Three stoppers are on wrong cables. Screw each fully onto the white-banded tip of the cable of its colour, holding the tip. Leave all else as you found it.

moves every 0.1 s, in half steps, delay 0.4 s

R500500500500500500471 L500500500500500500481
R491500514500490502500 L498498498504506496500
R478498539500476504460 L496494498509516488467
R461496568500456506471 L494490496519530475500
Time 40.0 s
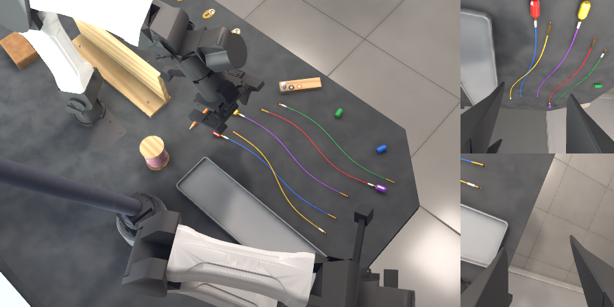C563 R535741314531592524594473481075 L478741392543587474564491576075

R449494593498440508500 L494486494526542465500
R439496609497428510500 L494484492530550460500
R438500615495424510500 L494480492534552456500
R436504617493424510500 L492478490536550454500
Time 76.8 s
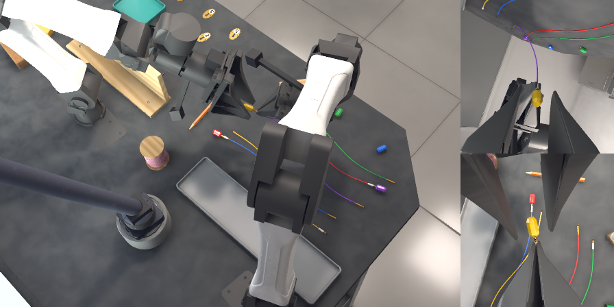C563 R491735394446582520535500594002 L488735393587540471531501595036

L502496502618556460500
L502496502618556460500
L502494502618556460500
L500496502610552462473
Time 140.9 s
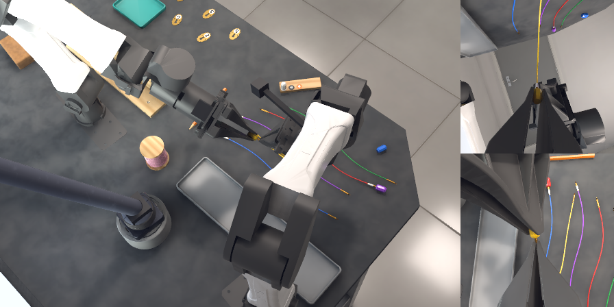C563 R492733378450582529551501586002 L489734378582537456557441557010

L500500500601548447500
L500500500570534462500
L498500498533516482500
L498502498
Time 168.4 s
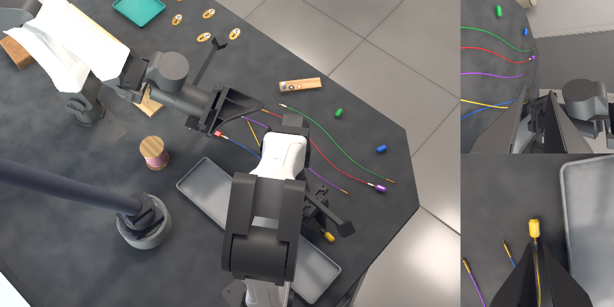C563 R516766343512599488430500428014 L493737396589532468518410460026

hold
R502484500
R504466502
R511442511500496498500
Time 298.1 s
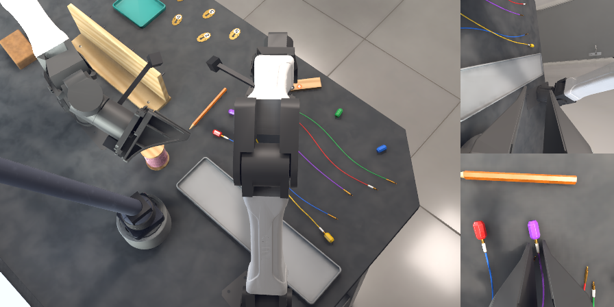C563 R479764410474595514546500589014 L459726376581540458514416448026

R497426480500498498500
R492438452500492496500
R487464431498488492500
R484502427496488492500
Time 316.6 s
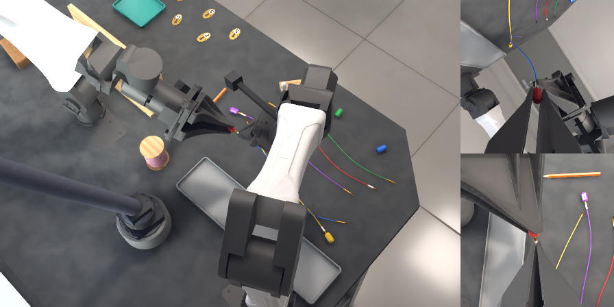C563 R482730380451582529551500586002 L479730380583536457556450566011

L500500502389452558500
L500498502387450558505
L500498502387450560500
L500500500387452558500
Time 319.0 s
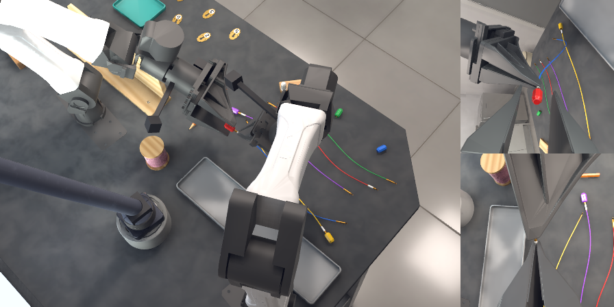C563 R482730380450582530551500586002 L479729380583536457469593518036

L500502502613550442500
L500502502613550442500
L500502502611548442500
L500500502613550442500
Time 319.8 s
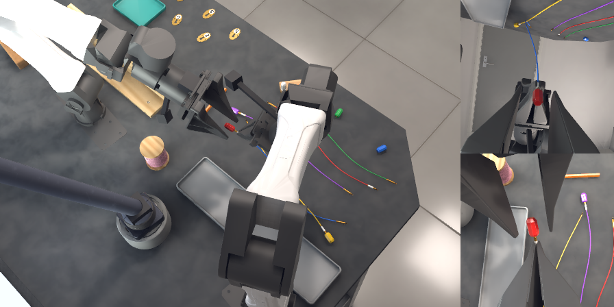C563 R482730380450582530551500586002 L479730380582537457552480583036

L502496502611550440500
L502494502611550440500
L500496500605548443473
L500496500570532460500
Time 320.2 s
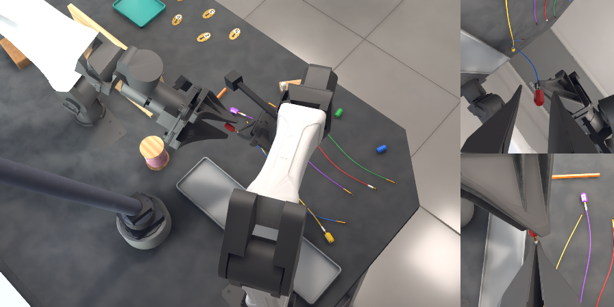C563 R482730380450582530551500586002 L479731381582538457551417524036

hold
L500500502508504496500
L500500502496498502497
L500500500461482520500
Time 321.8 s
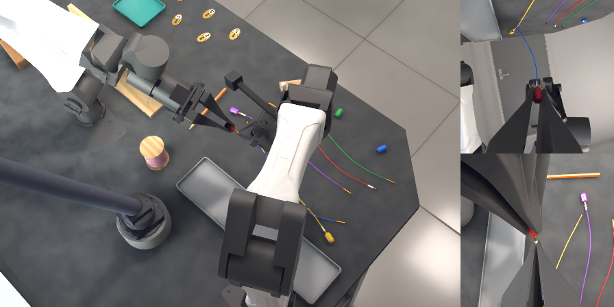C563 R482730380450582530551500586002 L479729380583536457546501589010

L498500500389450560500
L500502500387450560500
L500500500387450558500
L500500500387452558500
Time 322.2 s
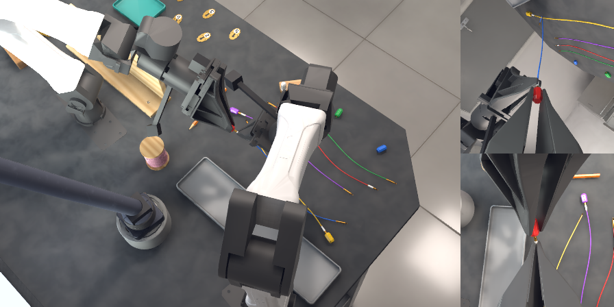C563 R481730380450581530551500586002 L479729380583536457510566575010

L500498500393454553500
L498498498428470536500
hold
hold
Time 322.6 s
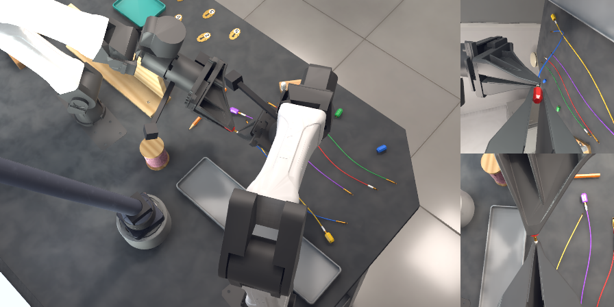C563 R482730380450582530551500586002 L479729381583537458458591498010

hold
L500498500498500500509
hold
hold
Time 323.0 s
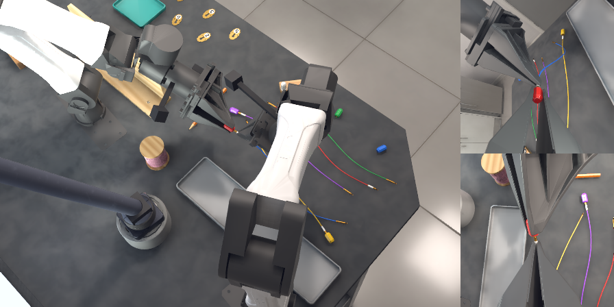C563 R482730380450581530551500586002 L479729381582537457449582474010

hold
L500498498521510487516
L498498498560528467500
L498500496594544451500
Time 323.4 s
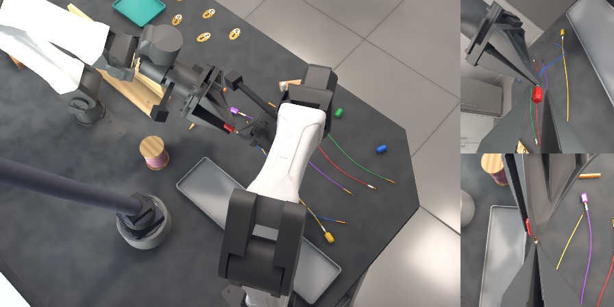C563 R482730380450581530551500586002 L479729381582537457449582473019

L498502498609550444500
L498502498611550444500
L500504500613550442500
L500504502613550442500
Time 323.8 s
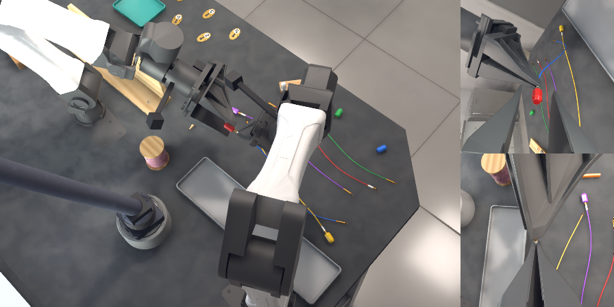C563 R482730380450581530551500586002 L479729380583537457463593508035

L500502502613550442500
L500502502611550444500
L500502502611550444500
L500502502613550442500
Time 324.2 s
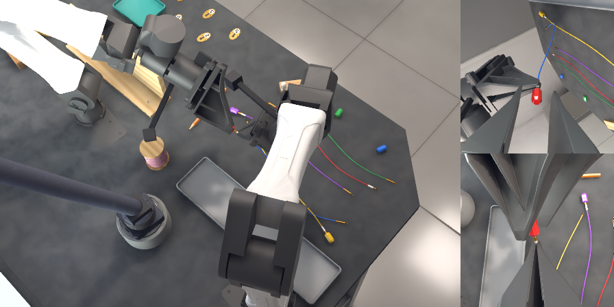C563 R482730380450581530551500586002 L479730380582537457516558580035

L500500502613550440500
L500500502613550442500
L500498502613550440500
L502498502611550440500
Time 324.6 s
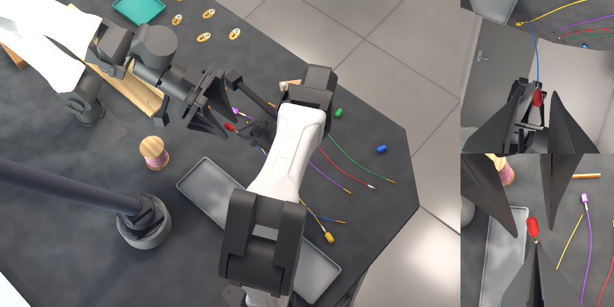C563 R482730380450581530551500586002 L479730380582537457550491586035

L502496502611552440500
L504496500611550440500
L502494502611550440500
L502496502590540451474
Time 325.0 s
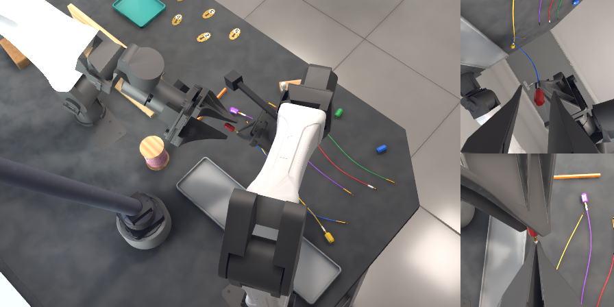C563 R482730380450581530551500586002 L479731381582538457551417524035

L500496498553524471500
hold
L500500500504502498497
hold
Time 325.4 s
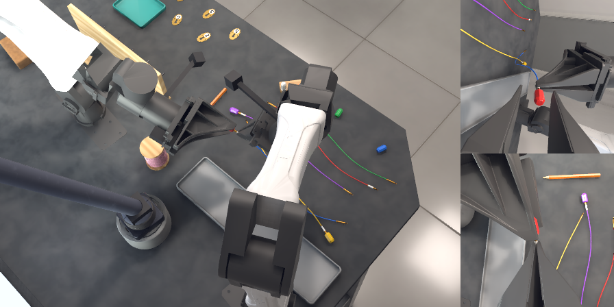C563 R482730380450582530551500586002 L479730381582538457518412456015

hold
L500500502479490511500
L500500500439472531500
L500500500406458549500
L498500502393450555500
L498500500389450558500
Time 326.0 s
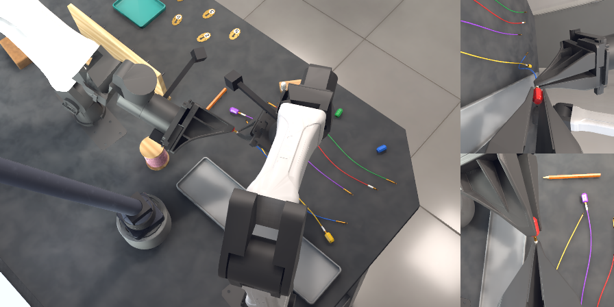C563 R482730380450582530551500586002 L479730381582537457517412456010

L498500500387448560500
L498500500389448560500
L498500500389448560500
L498500500389448560500
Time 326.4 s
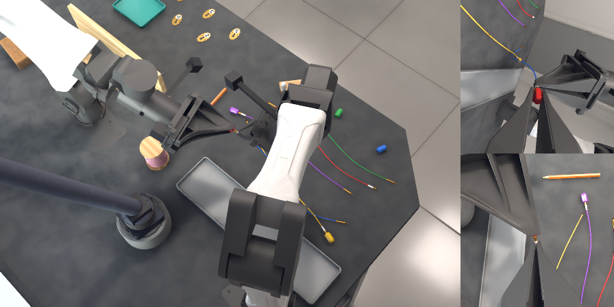C563 R481730380450581530551500586002 L479730381582537457550417525010

L498502500387448560500
L498502500389450560500
L498502500389450560500
L498500500389450560500
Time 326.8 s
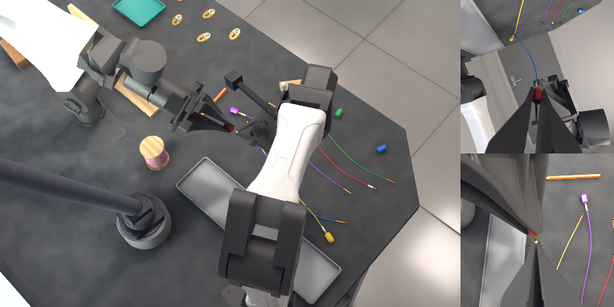C563 R481730380450581530551500586002 L479730380582537457555471578010

L498500500389450560500
L500502500387450560500
L500502500389450560500
L498500500389452560500
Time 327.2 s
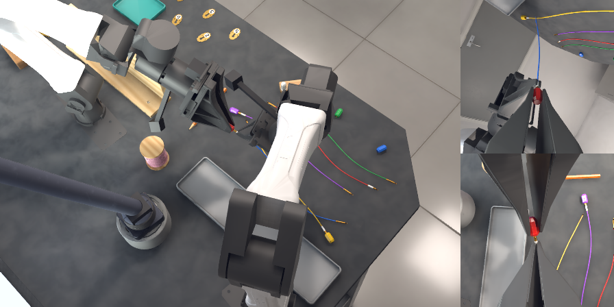C563 R481730380450581530551500586002 L479729380582537457522550584010

L498500500389452558500
L498500498408462547500
L498500498445478527500
hold
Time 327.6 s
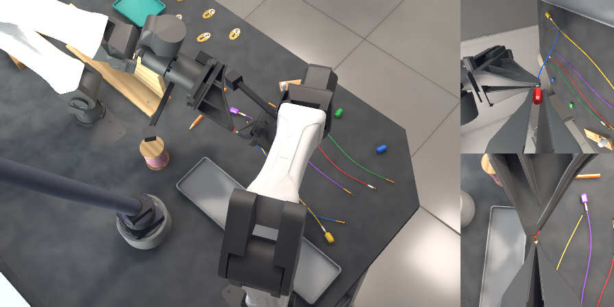C563 R481730380450581530551500586002 L479729381583537458467593518010

hold
L500500500
hold
hold
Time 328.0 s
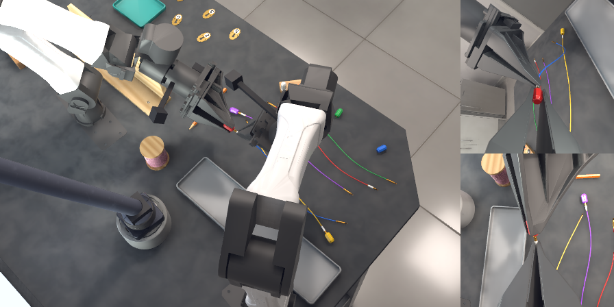C563 R481730380450581530551500586002 L479729381582537457449582473010

hold
L500500498500500500509
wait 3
L500500500504502498516
L500500500533516482500
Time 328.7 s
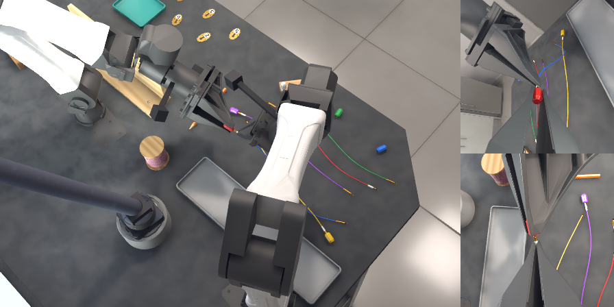C563 R481730380450581530551500586002 L479729381582537457449582473019

L498498498572534462500
L498500498600546449500
L498502500609550444500
L498502500613550442500
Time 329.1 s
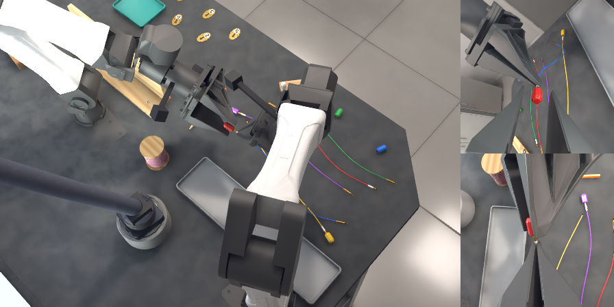C563 R481730380450581530551500586002 L479729381582537457450583475035

L498502500613552442500
L498502500611550442500
L500502502611550442500
L500502504613550442500
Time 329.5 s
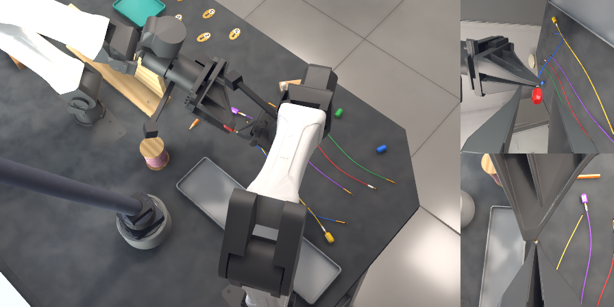C563 R481730380450581530551500586002 L479729380582537457482589542035

L500502502613550442500
L500502502613550442500
L500502504611550442500
L500502504613550442500
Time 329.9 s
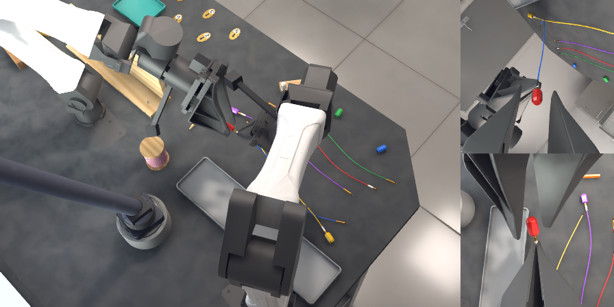C563 R481730380450581530551500586002 L479730380582537456531535588035

L502498502613552440500
L502496500611552440500
L502496500611552440500
L502496500611550440500
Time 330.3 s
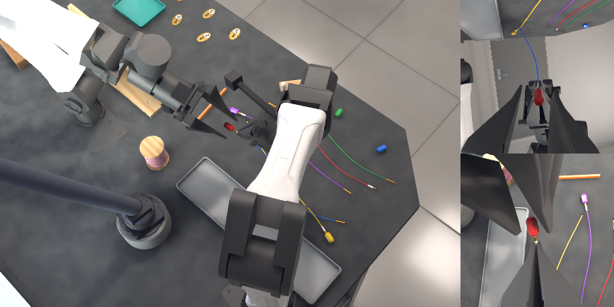C563 R481730380450581530551500586002 L479730381582538457557456569035

L502494500609550440474
L502494500578536456500
hold
L500500500512506493497
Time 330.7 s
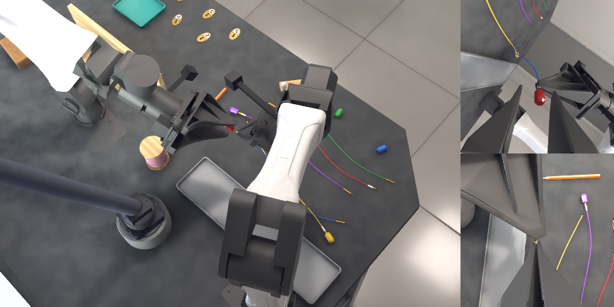C563 R481730380450581530551500586002 L479730381582539457537408488035

hold
hold
L500498500498498500500
L500498500467484516500
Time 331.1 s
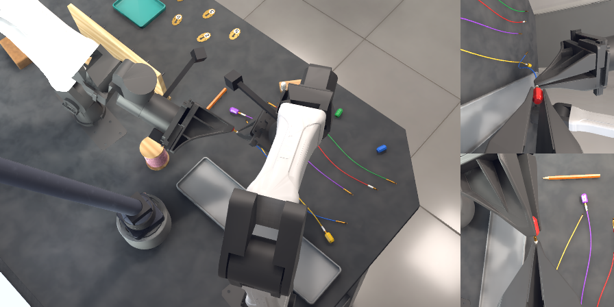C563 R481730380450581530551500586002 L479730381582538457515413453011

L500498502428466538500
L500500502399452553500
L498502502391448558500
L498502500389448558500
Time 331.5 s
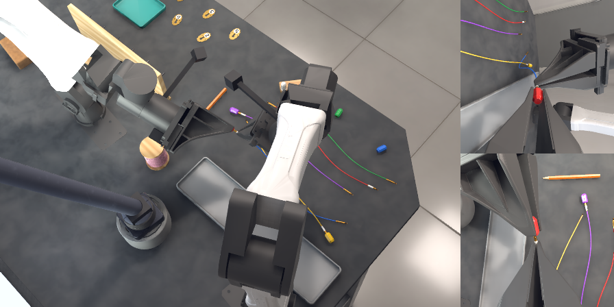C563 R481730380450581530551500586002 L479730380582538456518411458010

L498502500389448560500
L498502500389448560500
L498502500389448560500
L498502500389448560500
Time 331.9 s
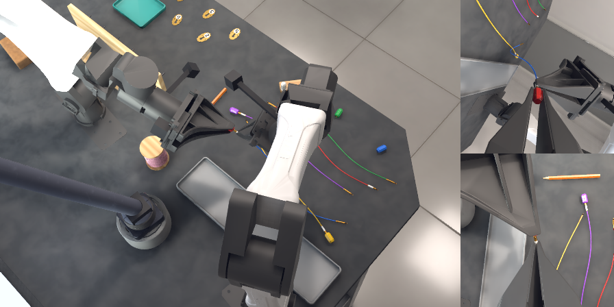C563 R481730380450581530551500586002 L479730381582537456552420530010

L496502500389450562500
L496500500389450562500
L496502500389450562500
L498502502389450560500
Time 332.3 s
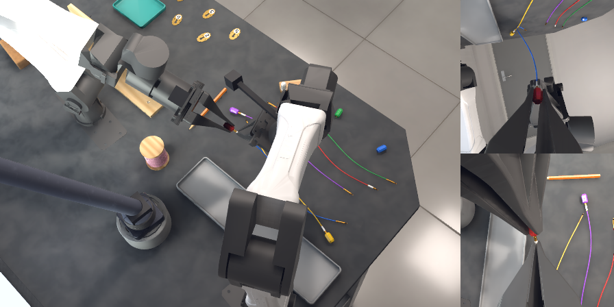C563 R481730380450581530551500586002 L479729380582537457551486585010

L498502500389450560500
L498502500389450560500
L498500500387450562500
L498500500387450560500
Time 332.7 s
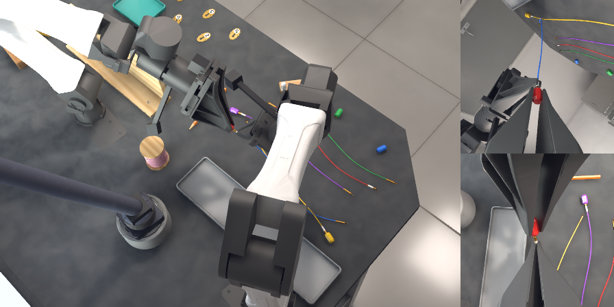C563 R481730380449581530551500586002 L479729380582537457506570571010

L498500498391452558500
L498500498420466540500
L498500500459484520500
hold
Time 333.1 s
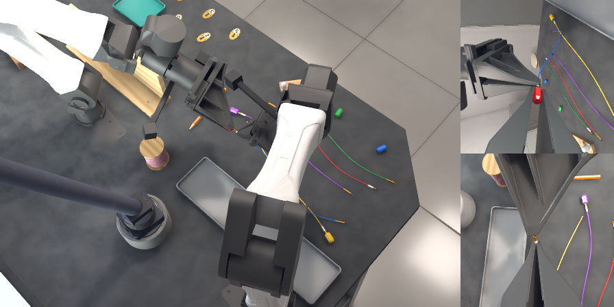C563 R481730380450581530551500586002 L479729381582538458464592512010

hold
L498500498500502500509
hold
hold
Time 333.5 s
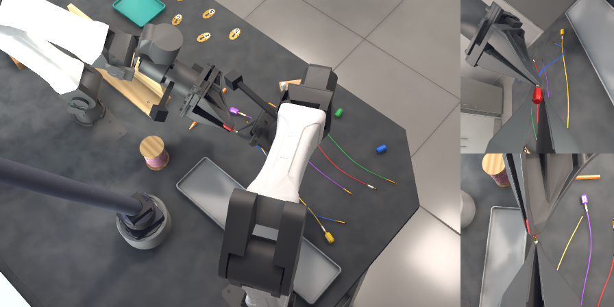C563 R481730380450581530551500586002 L479729381582538457449582474010

hold
L498498498514508491516
L498500496551524473500
L498500496588540456500
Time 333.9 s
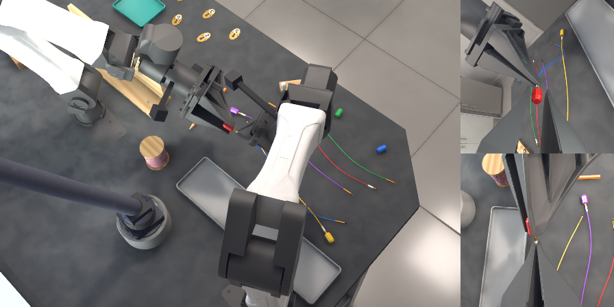C563 R481730380450581530551500586002 L479729381582538457449582474019

L500502498607550447500
L500502500613552442500
L500504500611552442500
L498504502613552442500
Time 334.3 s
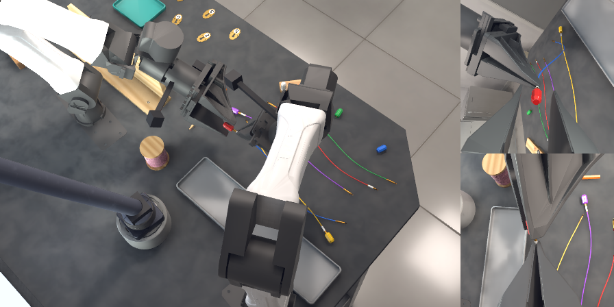C563 R481730380450581530551500586002 L479729380582537457465593514035

L500504502613550442500
L500502502613550442500
L500502502613552442500
L500500502611552442500
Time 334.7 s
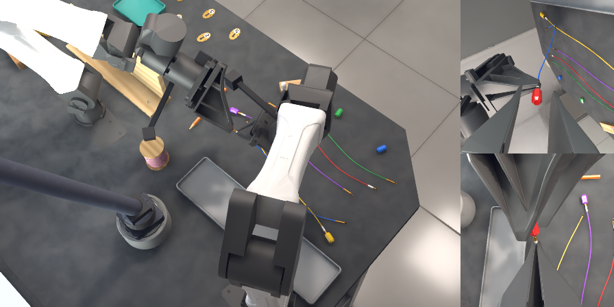C563 R481730380450581530551500586002 L479729380582538456507569572035

L500500502611552442500
L500502504613550442500
L500500504611550440500
L502498502611552440500
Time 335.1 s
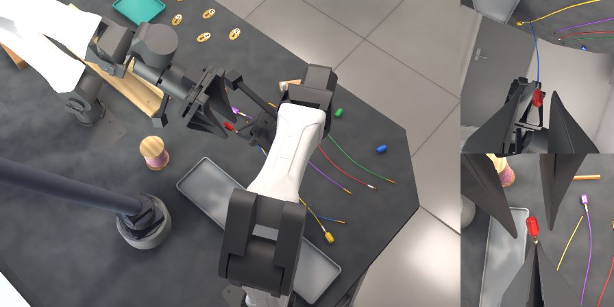C563 R481730380450581530551500586002 L479730380582538456549495587035

L504496502611552440500
L504496502611552440500
L502494500611552440500
L500494500597546447474
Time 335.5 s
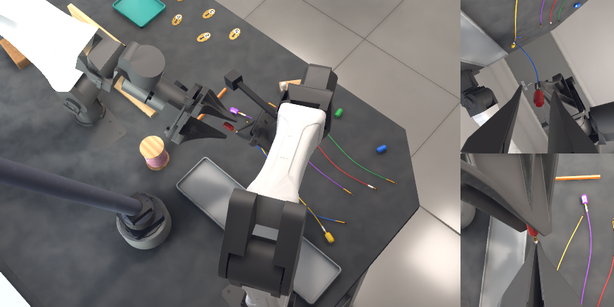C563 R481730380450581530551500586002 L479730381581539457555425537035

L500494500558528467500
L500496498523512485500
hold
L502500500486492507497
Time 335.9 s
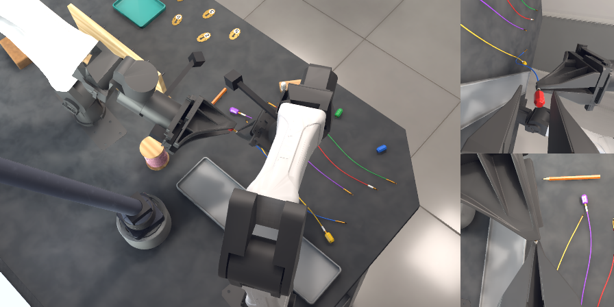C563 R481730380450581530551500586002 L479730381581539457523410462035

L502500502447476527500
L502500502412458544500
L498500502395448555500
L498500502391446558500
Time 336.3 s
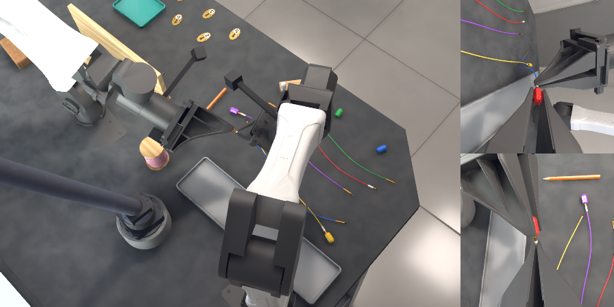C563 R481730380450581530551500586002 L479730381581538456517413454011

L498500500389446560500
L498500500389448560500
L498500500387448560500
L498500500389448560500
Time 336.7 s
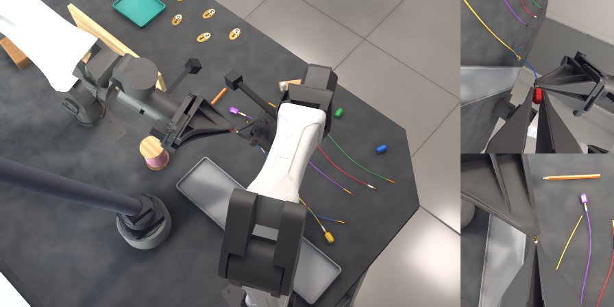C563 R481730380450581530551500586002 L479730381582538457550416521010

L498502500389448560500
L498502500389448560500
L498502500389448560500
L498502502391448560500
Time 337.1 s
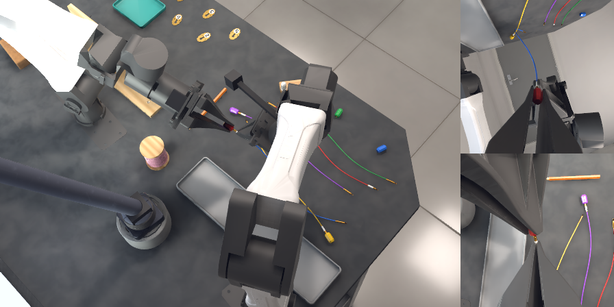C563 R481730380450581530551500586002 L479729380582537456551487585010

L498500502389450560500
L498500502389450560500
L498500500387450560500
L500500500387450560500
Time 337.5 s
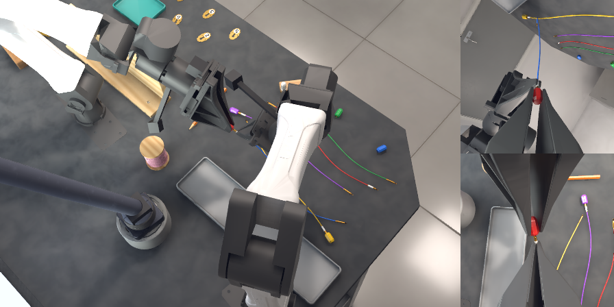C563 R481730380450581530551500586002 L479729380582537457518555582010

L500500500389450560500
L500498500402458551500
L498498498439474531500
hold
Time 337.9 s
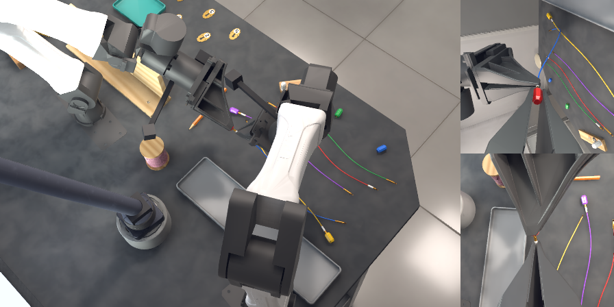C563 R481729380449581530551500586002 L479729381582538458469592522010

hold
L500500500500500500500
hold
hold
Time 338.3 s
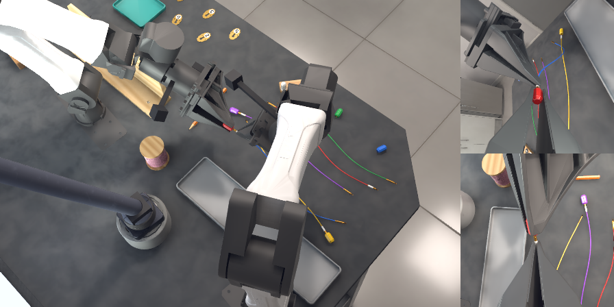C563 R481729380450581530551500586002 L479729381582539457448581474010

hold
L500500500500500500509
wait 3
L500500500500500500516
L500500498525512485500
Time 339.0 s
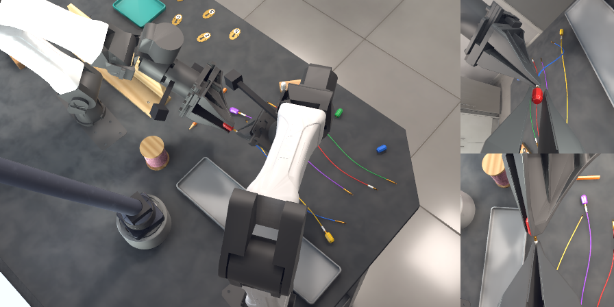C563 R481729380449581530551500586002 L479729381582539457448581474019

L500500496564530465500
L498500496594546449500
L498502498607552445500
L498504500611552444500
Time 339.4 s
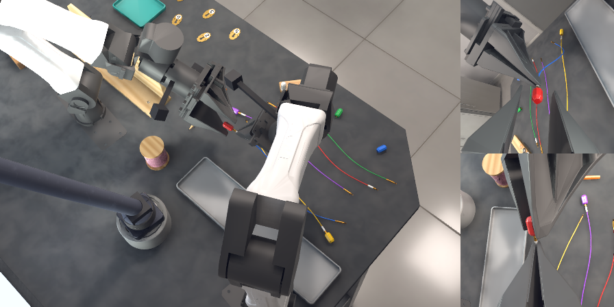C563 R481729380449581530551500586002 L479729381582538457450584479035

L500504500613550442500
L498504500613552442500
L498502502611552442500
L500502502611552442500
